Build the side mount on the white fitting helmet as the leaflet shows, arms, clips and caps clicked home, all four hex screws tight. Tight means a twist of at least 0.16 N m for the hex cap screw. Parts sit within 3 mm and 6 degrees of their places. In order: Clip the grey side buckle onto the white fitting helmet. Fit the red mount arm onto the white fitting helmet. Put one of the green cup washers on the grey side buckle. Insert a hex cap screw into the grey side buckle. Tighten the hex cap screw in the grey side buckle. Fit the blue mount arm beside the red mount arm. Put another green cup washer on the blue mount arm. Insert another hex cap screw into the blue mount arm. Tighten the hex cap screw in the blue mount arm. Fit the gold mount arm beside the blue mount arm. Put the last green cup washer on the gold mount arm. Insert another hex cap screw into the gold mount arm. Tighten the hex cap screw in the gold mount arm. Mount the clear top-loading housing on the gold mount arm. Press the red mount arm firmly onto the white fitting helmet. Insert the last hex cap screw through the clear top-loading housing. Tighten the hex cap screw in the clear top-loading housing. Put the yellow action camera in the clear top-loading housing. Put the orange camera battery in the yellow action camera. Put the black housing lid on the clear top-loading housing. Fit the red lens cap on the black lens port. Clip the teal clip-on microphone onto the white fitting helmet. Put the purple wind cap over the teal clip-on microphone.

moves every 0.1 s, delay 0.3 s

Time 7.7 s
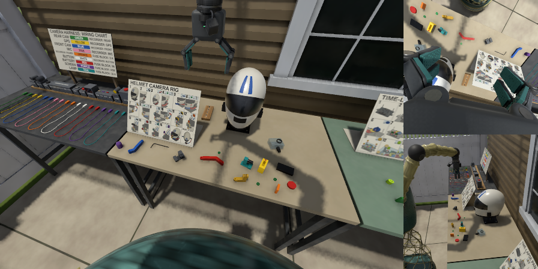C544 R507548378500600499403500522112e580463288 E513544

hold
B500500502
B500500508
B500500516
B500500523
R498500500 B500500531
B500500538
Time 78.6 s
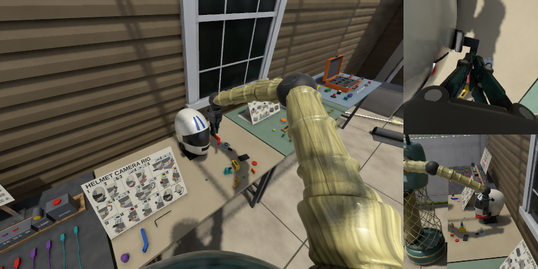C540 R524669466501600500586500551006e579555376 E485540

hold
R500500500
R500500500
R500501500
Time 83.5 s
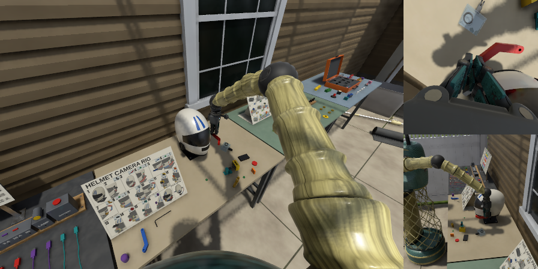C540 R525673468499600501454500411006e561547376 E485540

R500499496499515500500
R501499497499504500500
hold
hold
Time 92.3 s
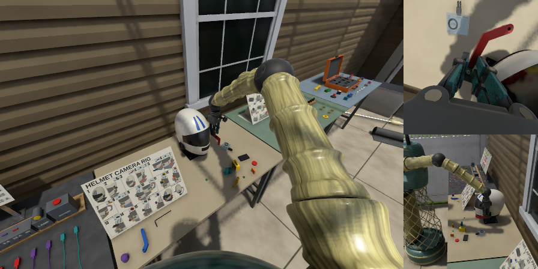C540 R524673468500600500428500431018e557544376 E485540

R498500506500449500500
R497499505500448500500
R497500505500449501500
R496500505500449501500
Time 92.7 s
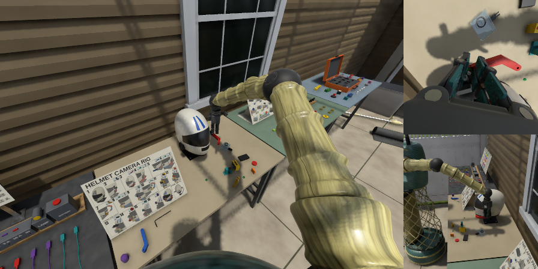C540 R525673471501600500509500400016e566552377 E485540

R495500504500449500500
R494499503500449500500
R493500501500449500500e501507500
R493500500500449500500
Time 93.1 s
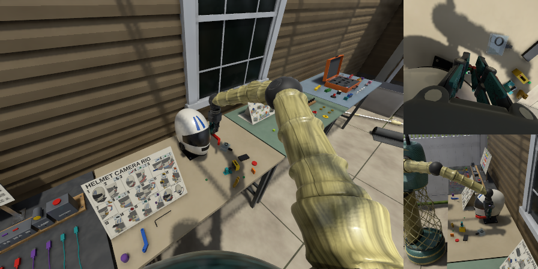C540 R524673473500600500577500436016e570559378 E485540

R492499500500449500500
R494500499500453500500
R495500498500461500484
R498500498500490500500
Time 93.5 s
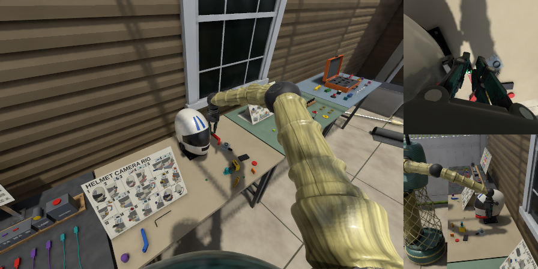C540 R521673474500600500600500509016e571563378 E485540

R503499500500523500500
R505499501500542500500
R506499503501550500500
R505499503501552501500e495490501
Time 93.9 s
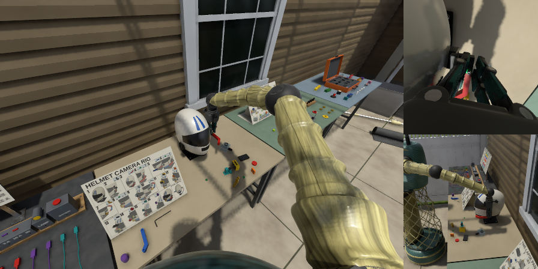C540 R520673473500600500589500546016e572565378 E485540

R506499501501552500500e495488500
R506499500501553499500e495488499
R506499499501553499500e493487500
R506499498501553499500
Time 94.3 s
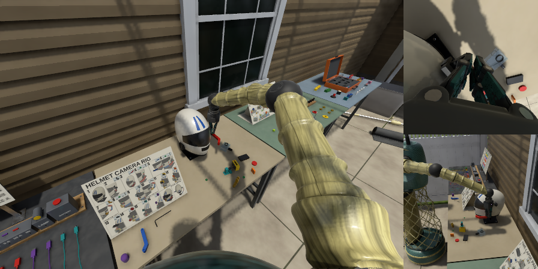C540 R522673473499600500595501470007e572562378 E485540

R505499496500553499500
R504499495500552499500
R503499495501553499500
R502499494500553499500e486484498
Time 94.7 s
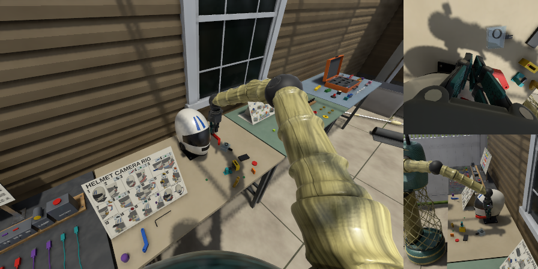C540 R524673472500600500545500411007e570557378 E485540

R501499493500553499500
R500499493500553499500
R499499494500546499500
R499499495499535499500
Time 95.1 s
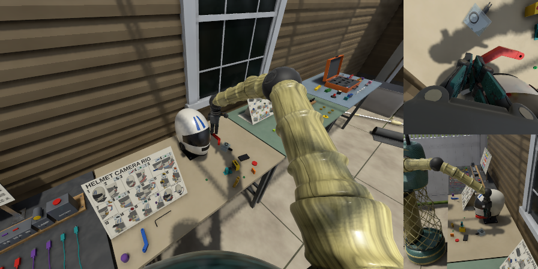C540 R524673469499600500468500405007e566551377 E485540

R499499495499528499500e478489498
R500499496500518500500e478488498
R501499496500507499500
hold
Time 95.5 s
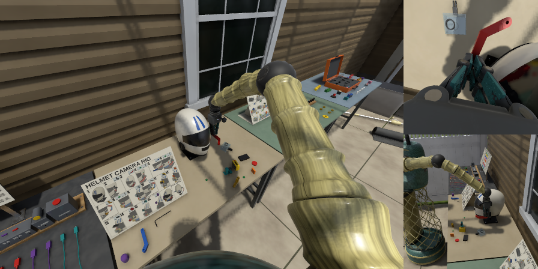C540 R523673468500600500419500441007e560546376 E485540

hold
R503498498499484499510
R505498500499466499509
R505499502499454499500e525514502
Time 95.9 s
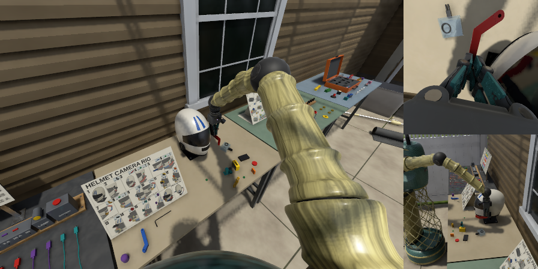C540 R523674467500600501413500450007e554543376 E485540

R504500505500449500500e529518502
R503501507499448500500
R501500507499448500500
R498499506500449500500
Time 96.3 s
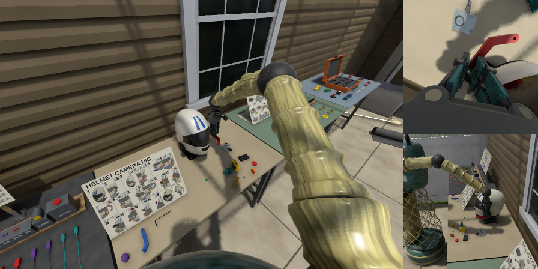C540 R525673469501600500451500413016e560547377 E485540

R498500505500449500500
R497500505500449500500
R496500505500449501500
R495500504500448501500e503511502
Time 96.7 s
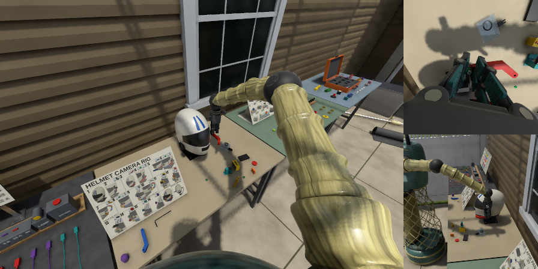C540 R525673471500600500518500402016e568554377 E485540

R494499503500449500500
R492500501500448500500
R493500500500448500500
R493500500500449500500
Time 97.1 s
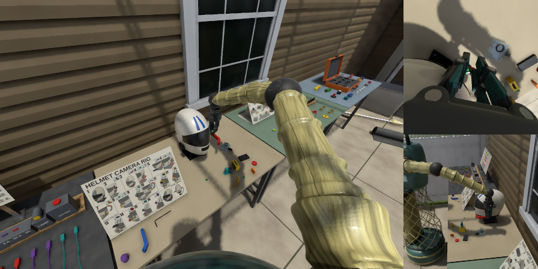C540 R523673474500600500588500452016e570560378 E485540

R494500499500453500500
R495500498500462500484
R498499499500490500500
R502499500500523500500
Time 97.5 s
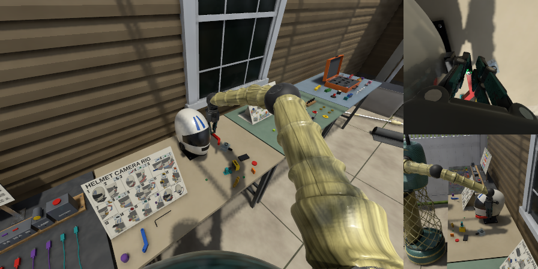C540 R520673474500600500596500527016e571564378 E485540

R505499501500542501500e498492499
R506499500501549500500
R506499499500552500500
R506499498500552500500
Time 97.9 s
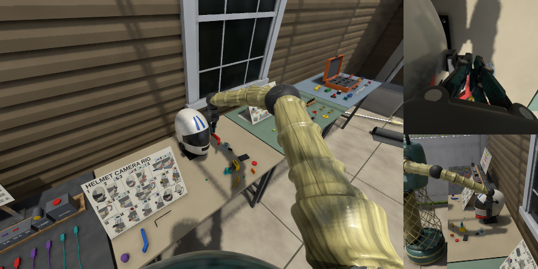C540 R520673474500600500594500534007e572565378 E485540

R505499496500551499500
R504499495500552499500
R503499495500552500500e493484498
R502499494500552500500e491484499
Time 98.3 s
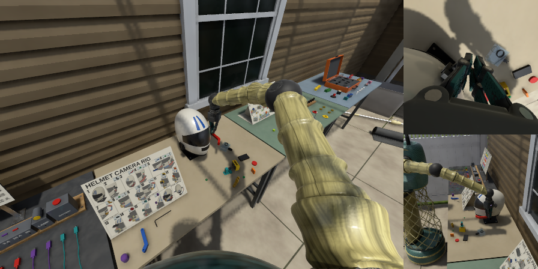C540 R524673474499600500587501450007e571561378 E485540

R500499494500551499500
R499499494500551499500
R498499494501552500500
R496499494501553500500
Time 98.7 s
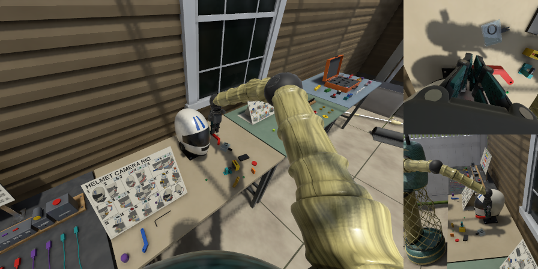C540 R525673471500600500526500403007e569556377 E485540

R495499495500553500500
R495499497500544500500
R495499498501534500500e483491500
R496499499500527500500e476489498
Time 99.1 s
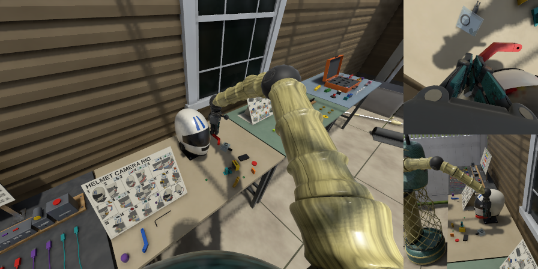C540 R525673468500600500449500414007e564549377 E485540

R497499500500517500500e476490498
hold
R498499502501501499500
hold
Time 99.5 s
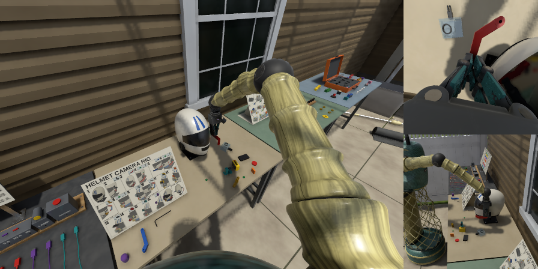C540 R524673467500600499416499446007e557545376 E485540

R499499502
R499499502500499500510
R500499503500486500509
R502499504501469500500
